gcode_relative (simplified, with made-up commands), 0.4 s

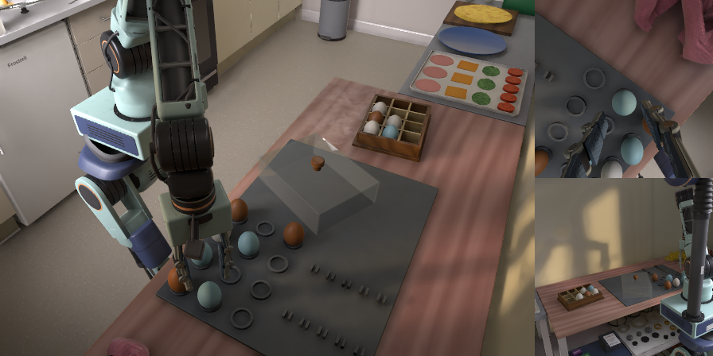R 433 -314 103, 0 1 -100, -63 -77 0, 52. Base. Camera 737 -642 720, -36 65 -67, 87 49 0

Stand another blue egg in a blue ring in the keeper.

G91 G1 X0.3 Y-1.9 Z-1.7
